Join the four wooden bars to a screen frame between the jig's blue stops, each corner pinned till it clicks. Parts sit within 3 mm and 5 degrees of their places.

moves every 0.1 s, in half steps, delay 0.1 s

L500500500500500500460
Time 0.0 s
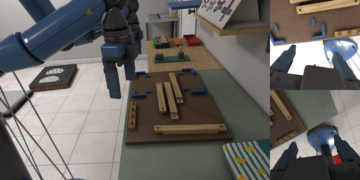C529 R490568370500600500465500406094e415534354 L495586481500600500465500406094e424550454

R489504495501500498500 L502500501500504500460
R473510484500500494500 L504502499500512500460
R452518471499500489500 L509504497500520500460
R433526459498500485500 L512506495500528500470
R420532451499500483500 L514506496500534500500
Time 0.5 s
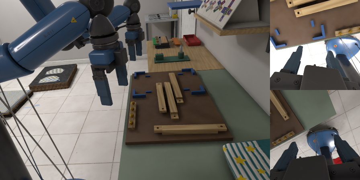C529 R482571365506600500466502406094e408540352 L497587481500600500455500411054e425550454

R415532448499500483500 L514508496500536500500
R415532448499500483500 L516508496500538500500
R415534448499500483500 L518508497501538498500
R415532450497500482500 L518510497501536498500
R415528450497502480500 L518510497500536500500
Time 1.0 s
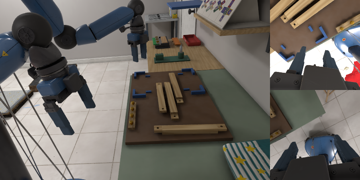C529 R459580351523597499466507406094e376553344 L502589480500600500427500432046e428549455

R411524447 L516508496500536500500
R408520446498500501500 L516508496500538500500
R405518447498500508500 L518508497500538500500
R405516447497500512500 L518510497500536500500
R405512447497500512500 L518510497500536500500
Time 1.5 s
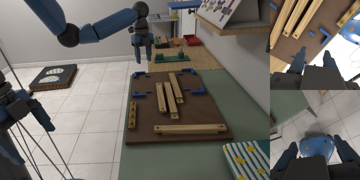C529 R434586336527596497466507406094e344554343 L506592479500600500408500462046e431547455

R405510447499500512500 L518508497500536500500
R405510447499500512500 L516508496500536500500
R409510448497502512500 L514508496500534500500
R423508456497502510500 L513506498499528498500
R445506467498500508500 L511504499499520498500
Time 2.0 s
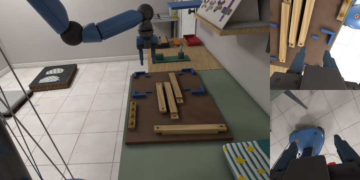C529 R408588322517598496465502406094e328549355 L511594478500600500400500495046e435545455

R470504481498500506500 L506504500500512500500
R490502493
R499502498
hold
hold
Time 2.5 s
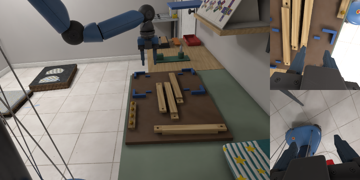C529 R403589318514599495465500406094e327547361 L512595478500600500400500502046e436545455

hold
B500501500
B503508500
B507520500
B512533499
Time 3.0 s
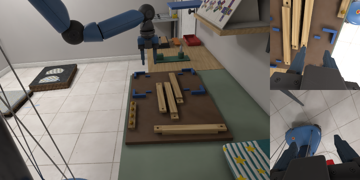C529 R403589319515599495465501406094e327547362 L513594479500600500400500502046e436545456

B516544499
B519553499
B520557499
B520556499
B519553499
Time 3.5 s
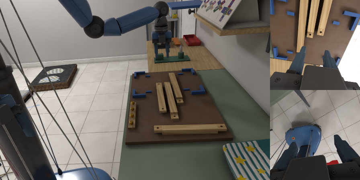C529 R422589342514599495465500406094e344547382 L532595501500600500400500503046e453545476

B516546498
B513537498
B509525499
B505512500
hold
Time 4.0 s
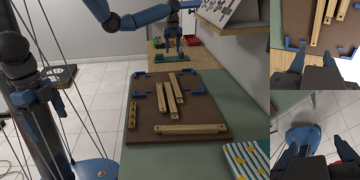C529 R437589359514599494464500407094e360547401 L547596518500600499400500503046e470545495

hold
hold
hold
hold
hold
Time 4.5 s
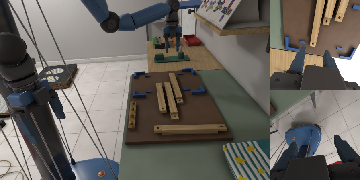C529 R435589358514599495464500407094e360547401 L546594516500600500400500503046e470545495

hold
hold
hold
hold
R498504499 L498502499
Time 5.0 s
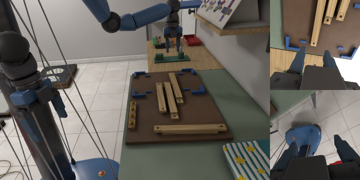C529 R436589359514599495464500407094e361547402 L547595517500600500400500503046e470545495

R501514502e500516500 L501516502e500516500
R501530502e500534500 L501532502e500532500
R502542501e500542500 L500544500e500542500
R501550498e499540502 L501550498e498542499
R499550498e498540501 L501548498e500540500
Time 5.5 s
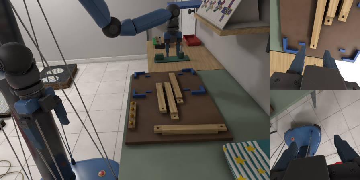C529 R436597359514599495464500407094e360553402 L547603517500600500400500503046e470551495

R498542499e500540500 L498542499e500540500
R500536500e500540500 L498536499e500540500
R500538500e500540500 L499538502e500540500
R500540500e500540500 L502540501e500540500
R499538502e500540500 L500538500e500540500
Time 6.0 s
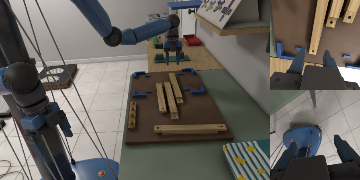C529 R436609358514599495464500407094e360564402 L547615517500600500400500503046e470562495

R500538500e500540500 L500538500e500540500
R500534500e501540498 L498534499e500540500
R500522500e502540499 L500522500e502538501
R500508500 L500510500
hold
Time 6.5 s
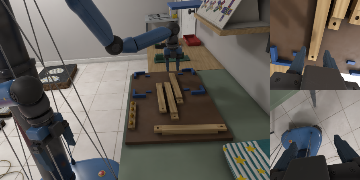C529 R436618359514599495464500407094e360575402 L547623517500600500400500503046e470573495

hold
hold
hold
L499506481
L499514462
L499528454
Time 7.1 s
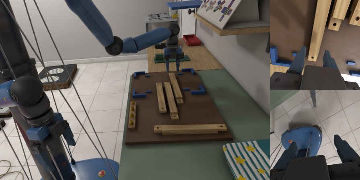C529 R436617359514599495464500407094e361576402 L547624516500600500400500503046e470574495

L498538458
L497544474
L499540489
L501522498
L500506500
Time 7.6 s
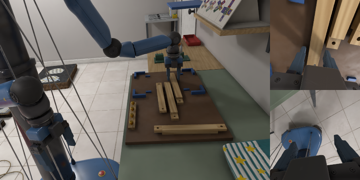C529 R436617358514599495464500407094e360576402 L546634507500600500400500503046e468575491

hold
L500500500500498500460
L500500500500500500460
L500498500500500500460
hold
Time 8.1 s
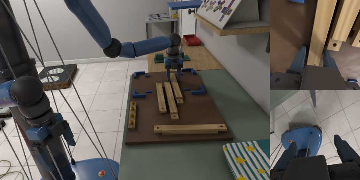C529 R436617358514599495464500407094e360576402 L546635507500600500400500503046e468575491

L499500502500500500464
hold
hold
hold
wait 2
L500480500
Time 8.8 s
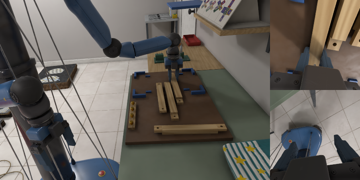C529 R436617358514599495464500407094e360576402 L546634507500600500400500503029e468575491

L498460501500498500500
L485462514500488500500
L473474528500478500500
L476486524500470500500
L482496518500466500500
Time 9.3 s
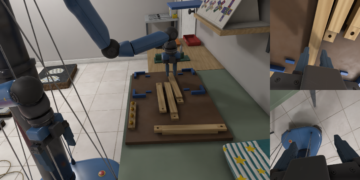C529 R436617358514599495464500407094e361576402 L543627511501600500400501491030e466576492

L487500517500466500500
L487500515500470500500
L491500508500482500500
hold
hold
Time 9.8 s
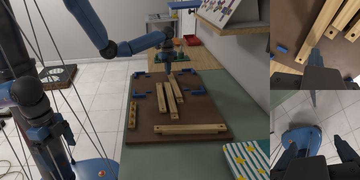C529 R436617359514599495464500407094e361576402 L540627514501600500406501467000e463577493

L503498497500506500540
L507494492500512500540
L511492484500520500540
L514490481500528500540
L516488480499530502534
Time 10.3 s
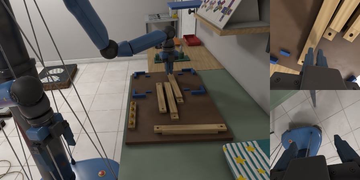C529 R436617359514599495464500407094e360576402 L541626512501600500402501478019e464577492

L516488480499528502500
L513492485500522500500
L507496490500514500500
L504496495500508500500
hold
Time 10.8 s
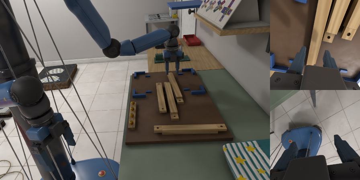C529 R436617359514599495464500407094e360576402 L545623508500600500400500498046e467575492

hold
L500500500
L500502500
L500514500
L500528500
L498538499
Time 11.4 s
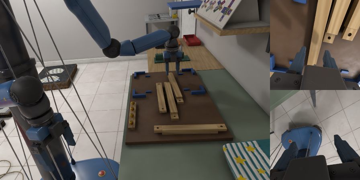C529 R436617359514599495464500407094e360576402 L545625508500600500400500499046e467575492

L500542500
L500538500
L500530500
L500516500
L500504500
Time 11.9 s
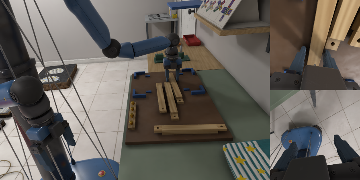C529 R436617359514599495464500407094e360576402 L545635508500600500400500499046e467575491

hold
L498500499501500498460
L500500500501500498460
L500500500500500500460
hold
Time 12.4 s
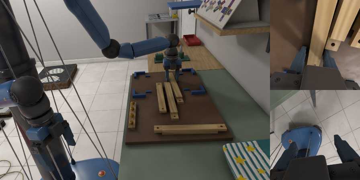C529 R436617359514599495464500407094e360576402 L545635508501600500400501499037e466576491

L500500500500500500470
hold
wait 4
L500488500
L500478500
L500476500
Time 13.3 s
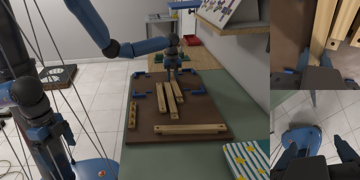C529 R436617359514599495464500407094e360576402 L545634508500600500400501499029e466576491

L498478499
L500486500
L500496500
hold
hold
L500492500
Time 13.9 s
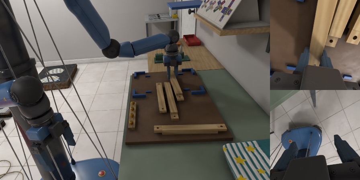C529 R436617359514599495464500407094e360576402 L545630508500600500400500499029e466576491

L498486501500498500500
L485484516500488500500
L470488531500478500500
L476492524498476499500
L490496514498478501500
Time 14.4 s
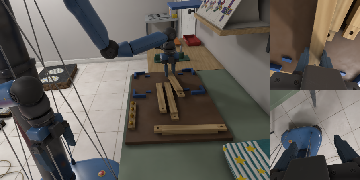C529 R436618358514599495464500407094e361576402 L541628512501600500401501488029e464577492

L494500507499480502500
L494500505500480500500
L491498510500474500500
L485498516500466500500
L482498520500464500500
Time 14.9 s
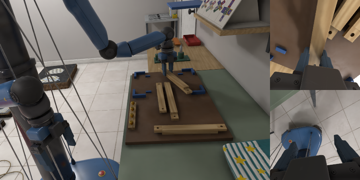C529 R436618358514599495464500407094e360576402 L539627514500600500406500465029e462577493

L482498520500464500500
L482500520500462500500
L482500520500462500500
L484500518500464500500
L484498520500464500500
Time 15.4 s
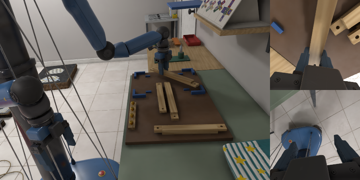C529 R436617359514599495464500407094e360576402 L534628520500600500425500434029e459578494

L482498520500462500500
L482500520500462500500
L482500520500464500500
L482498520500464500500
L482498520500462500500
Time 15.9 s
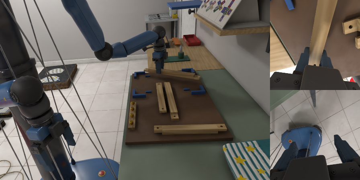C529 R436617359514599495464500407094e360576402 L529628525500600500453500412029e456579494

L482500518500462500500
L484500518500464500500
L484500518500464500500
L485500516500466500500
L482502518500470500500
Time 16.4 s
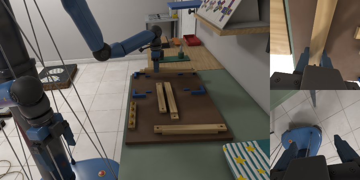C529 R436617359514599495464500407094e360576402 L524628530500600500487500401029e453580495

L479506523500482500500
L478510527
L485508516
L494502507
hold
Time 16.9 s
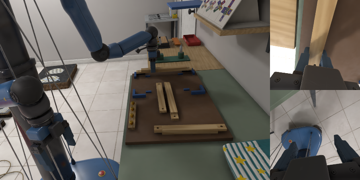C529 R436617359514599495464500407094e361576402 L519630536499600500498500400029e451580496

hold
L501504498501500498500
L499510498
L498516499
L499518502
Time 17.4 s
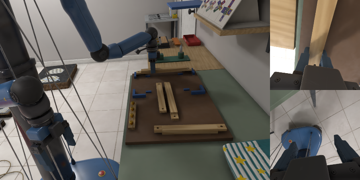C529 R436617359514599495464500407094e360576402 L519631535500600500498500400029e450580496

L499520502500500500500
L502518501
hold
L500502500
hold
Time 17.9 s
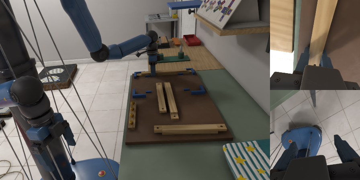C529 R436617359514599495464500407094e360576402 L519635536500600500497500400029e450581495

hold
L500500500500500500512
hold
hold
hold
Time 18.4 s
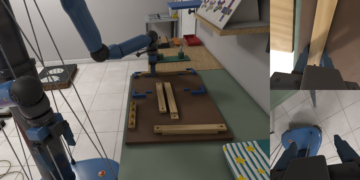C529 R436617359514599495464500407094e360576402 L519635536500600500497500400040e450580496

hold
hold
L500486500
L499462502
L500454492500506500500
L501466475500518500500
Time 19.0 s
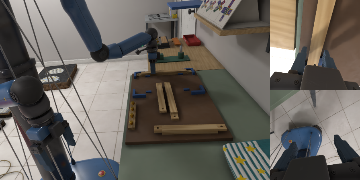C529 R436617359514599495464500407094e360576402 L519630536500600500497500400041e450580496

L503480463500528500494
L504486459500532500500
L504492457500536500500
L505496462500536500500
L503498463500536500500
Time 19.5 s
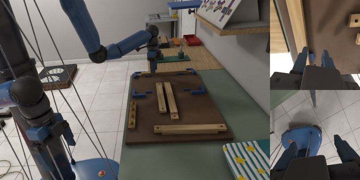C529 R436617358514599495464500407094e360576402 L520626525500600501468501405035e449581493

L503496461498538499500
L504496459498538501500
L504498457500536500500
L504498457500536500500
L504498457500536500500
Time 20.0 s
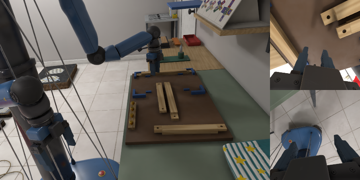C529 R436617359514599495464500407094e360576402 L521625514500600501437501422035e447582490

L504498459500536500500
L502498459500538500500
L504496459498536499500
L504496459498536499500
L504498457500536500500
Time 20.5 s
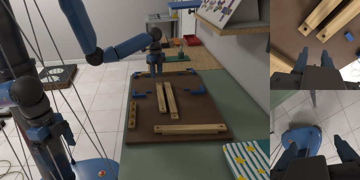C529 R436617359514599495464500407094e360576402 L523624503500600500414500448035e446582487

L504498457500536500500
L504496459500536500500
L502496459500538500500
L502498459499536502500
L503498461499534502500
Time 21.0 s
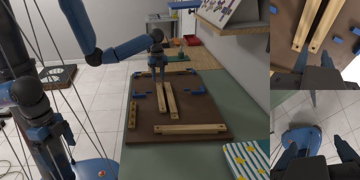C529 R436617359514599495464500407094e360576402 L523624491500600501402500482035e445582485

L503498468498528499500
L503498476498522499500
L502498486500514500500
hold
L500500500
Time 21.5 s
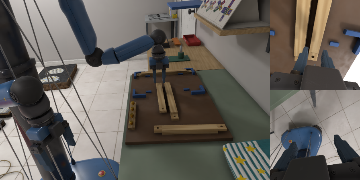C529 R436617359514599495464500407094e360576402 L524623484500600500400500503035e446582484

L500500500
hold
L499500489
L498504470
L497508445
L497512424
L498518422
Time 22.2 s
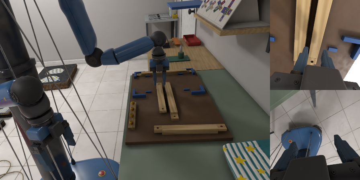C529 R436617359514599495464500407094e360576402 L524624478500600500400500502035e446582483

L498528437
L499536460498500499500
L499540483
L499530496
L500514500
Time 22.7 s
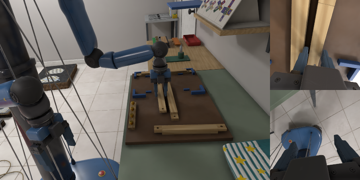C529 R436618358514599495464500407094e360576402 L524633463500600500400500502035e446582480

hold
hold
L500498500500500500465
hold
hold
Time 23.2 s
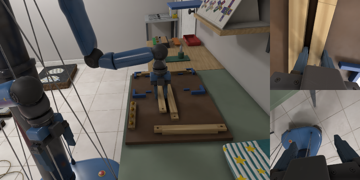C529 R436617358514599495464500407094e360576402 L524634463500600500400500502035e446582480

L500500500
hold
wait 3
L500478500
L499460498
L489462480500502500500
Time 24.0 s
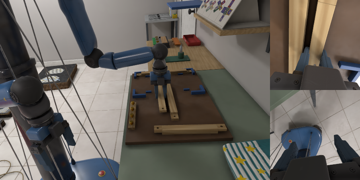C529 R436617359514599495464500407094e360576402 L524633463500600500400500502029e446582480

L476476460500504500500
L464488439500508500500
L456496424500508500500
L453498419500508500500
L456500424499508502500
